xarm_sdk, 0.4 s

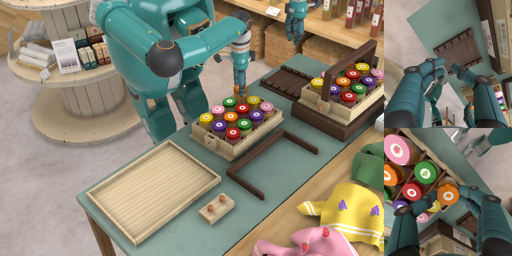R 339 24 896, 0 1 -100, -74 67 1, 38, tips 0 -28 145, 12 27 147, -12 26 146. L 341 296 961, -1 0 -100, 87 -50 -1, 12, tips 0 15 146, 12 -14 147, -12 -14 146. Base. Camera 1131 -807 1711, -60 46 -65, 66 74 -8
right.set_servo_cartesian([339.0, 23.7, 895.5, 179.3, 0.4, -132.3])
right.set_gripper_position(254)
right.move_thumb(0.0, -28.4, 144.8)
right.move_index(11.5, 27.0, 146.5)
right.move_middle(-11.5, 25.8, 146.2)
left.set_servo_cartesian([340.6, 295.8, 961.5, -179.5, 0.3, 60.0])
left.set_gripper_position(78)
left.move_thumb(0.0, 15.0, 145.8)
left.move_index(11.5, -13.6, 146.6)
left.move_middle(-11.5, -13.8, 146.2)
base.move(0.0, 0.0, 0.0)

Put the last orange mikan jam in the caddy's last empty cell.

right.set_servo_cartesian([339.8, 22.4, 874.8, 178.3, 0.4, -132.3])
right.set_gripper_position(157)
right.move_thumb(0.0, -1.7, 134.0)
right.move_index(11.5, 4.9, 139.5)
right.move_middle(-11.5, 5.5, 139.8)
left.set_servo_cartesian([340.5, 295.9, 961.4, -179.5, 0.3, 60.0])
left.set_gripper_position(79)
left.move_thumb(0.0, 14.9, 145.9)
left.move_index(11.5, -12.9, 146.6)
left.move_middle(-11.5, -13.1, 146.2)
